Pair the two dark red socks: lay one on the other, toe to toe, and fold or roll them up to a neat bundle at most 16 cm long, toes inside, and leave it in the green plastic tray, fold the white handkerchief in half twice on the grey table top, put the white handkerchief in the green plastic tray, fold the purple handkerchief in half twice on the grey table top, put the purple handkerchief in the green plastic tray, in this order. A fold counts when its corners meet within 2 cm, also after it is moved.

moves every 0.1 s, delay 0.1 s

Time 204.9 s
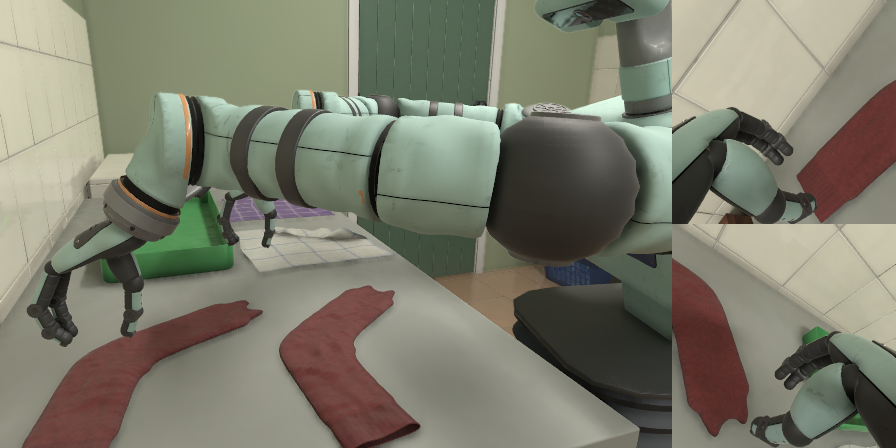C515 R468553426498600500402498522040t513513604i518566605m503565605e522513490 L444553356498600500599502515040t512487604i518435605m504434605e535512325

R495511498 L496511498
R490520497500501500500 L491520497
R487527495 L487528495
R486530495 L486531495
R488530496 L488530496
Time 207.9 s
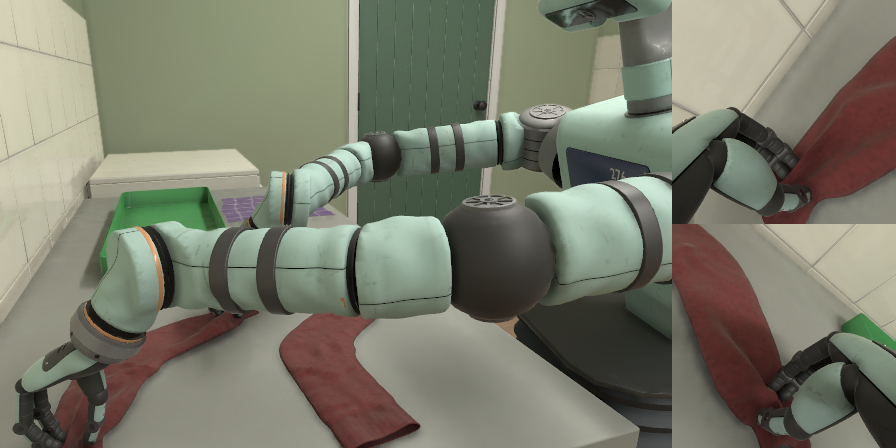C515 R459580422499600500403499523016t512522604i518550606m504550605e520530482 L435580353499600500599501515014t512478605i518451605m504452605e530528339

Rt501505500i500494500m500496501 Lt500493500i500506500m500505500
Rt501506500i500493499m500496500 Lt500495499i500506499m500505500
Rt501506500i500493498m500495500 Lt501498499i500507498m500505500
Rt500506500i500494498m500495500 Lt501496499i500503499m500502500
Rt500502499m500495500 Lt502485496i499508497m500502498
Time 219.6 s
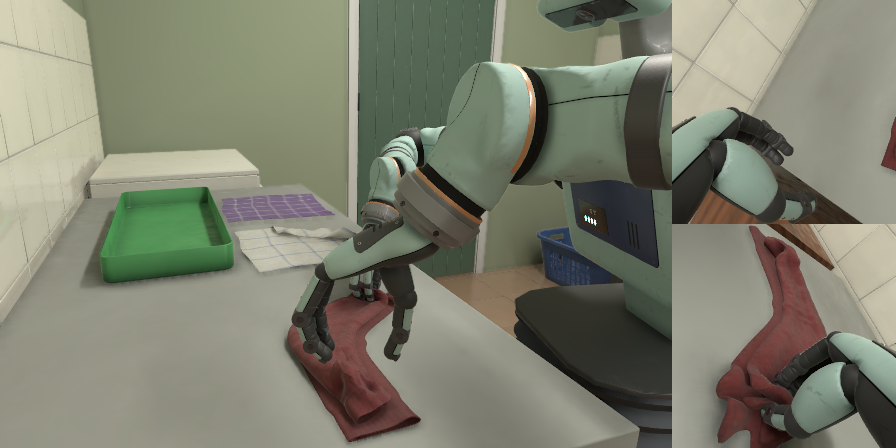C515 R514580436499600498445498416004t513527603i518543604m504543604e544533528 L505548340499600500599501490040t513487604i518435605m503434605e584499287

R501495501t503527488
R501488499i498482491m499491496
R501482497500498500500t503527488
R500479494500496500500i498480490m499490495
R499477491500495500500t504528487i498479490m501490495
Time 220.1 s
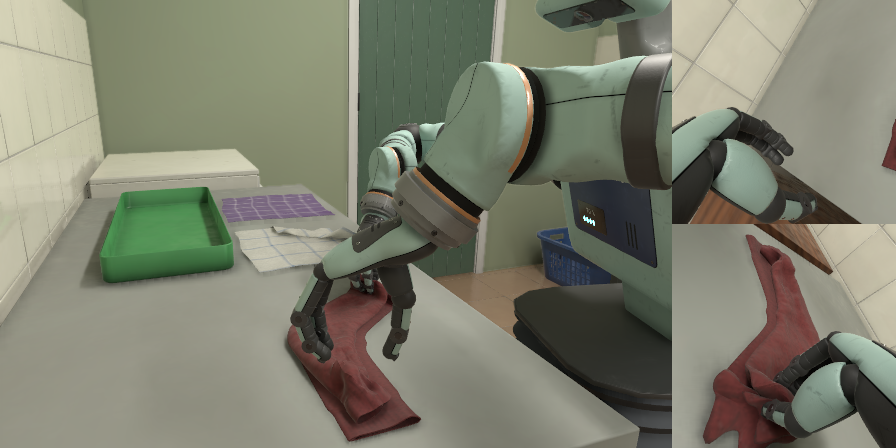C515 R514575435499600499447498415003t512528603i517544605m502543604e543530528 L505548340499600500599501490040t513487604i518435605m503434605e584499287

R499479490500495500500m503490495
R499483492500495500500t504529487i498479489
R499489496i497479489m503490496
R501495499499499500500t504530486
Ri497478489m503489495
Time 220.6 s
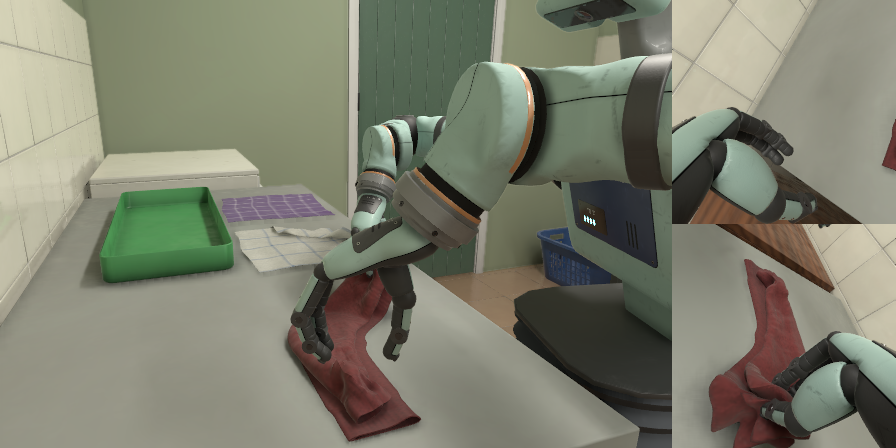C515 R513567431499600499453499412002t513527604i518542605m501542605e539525525 L505548340499600500599501490040t513487604i518435605m503434605e584499287

Rt504531485
Ri497478488m503489494
Rt504533485m502488494
hold
R500500501i497478488
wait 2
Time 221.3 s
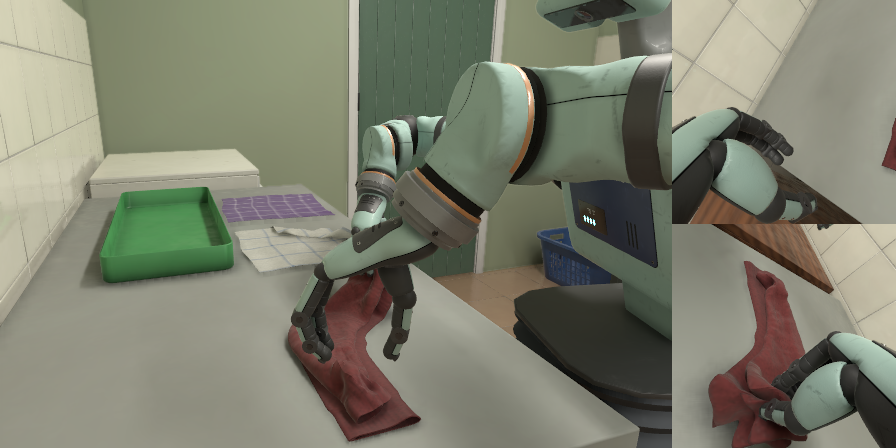C515 R513567431499600498453498411002t513527605i518542605m503541606e539525525 L505548340499600500599501490040t513487604i518435605m503434605e584499287

hold
R502493495500497500500t504534484
R503486489500494500500
R504479481500491501500
R504475473500487501500m502487492
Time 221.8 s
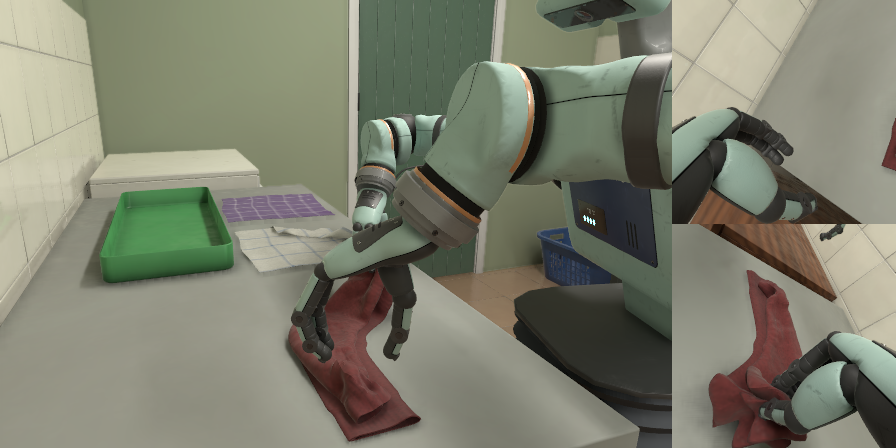C515 R513563428500600498459498409002t513527605i518542605m503541606e538524523 L505548340499600500599501490040t513487604i518435605m503434605e584499287

R502479469500484500500
R499486468500483500500
R495494469500483500500m502488493
R493499470499483500500
R493502470499483500500
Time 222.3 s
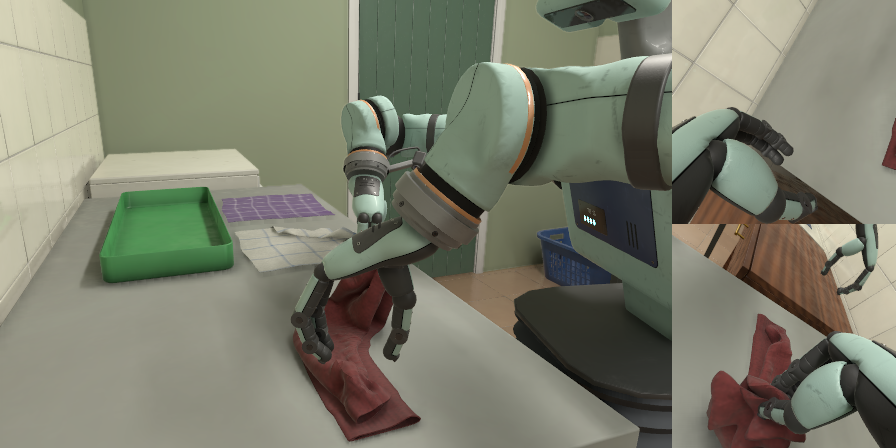C515 R512556411500600499489499401002t514527605i518542605m503540606e527522507 L505548340499600500599501490040t513487604i518435605m503434605e584499287

R493504470499483500500
R493508472499484501500
R494512475499486501500
R495517479500489501500
R496521484500491501500
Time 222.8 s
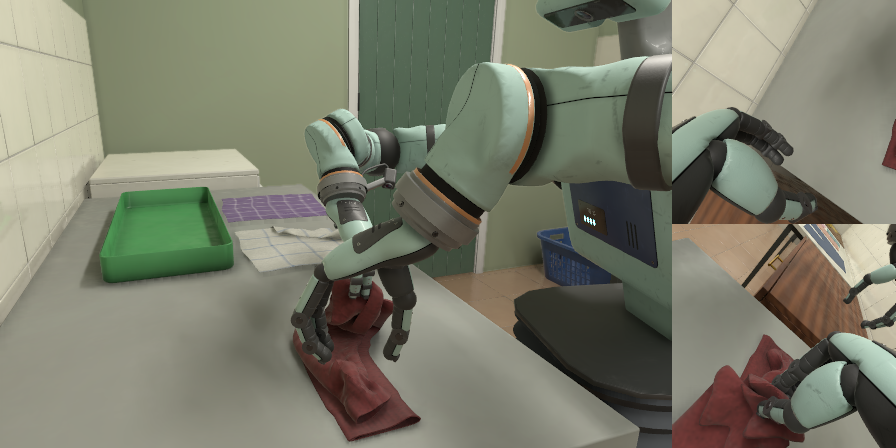C515 R508561395501600498519498402002t515527605i518542605m503540606e521529489 L505548340499600500599501490040t513487604i518435605m503434605e584499287

R497524487499492500500
R498525489499493500500
R499522492500495501500
R499516494500496501500t501533485
R500507497t500524490i498486493m501496496
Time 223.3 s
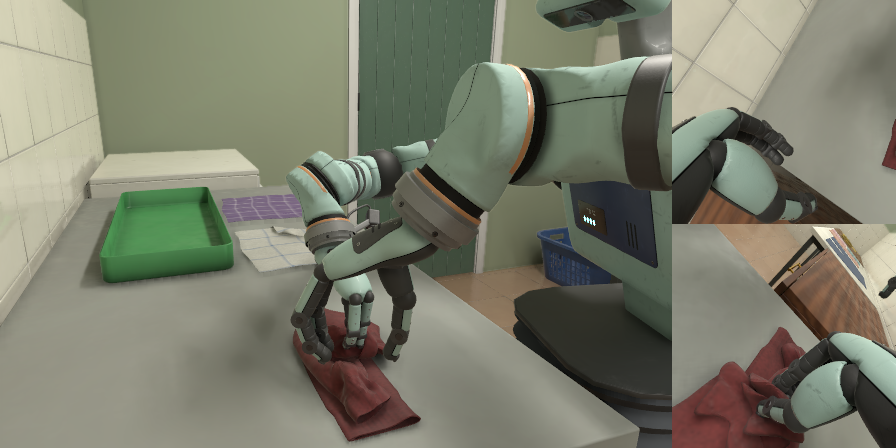C515 R506574388501600498532498405001t516527605i518542606m503539606e521538478 L505548340499600500599501490040t513487604i518435605m503434605e584499287

Rt498507497i500503499m500510500
Rt497495500i500513500m500515500
Rt496492500i499515499m499518500
Rt497490500i499513498m500514499
Rt498493500i499506500m500506500
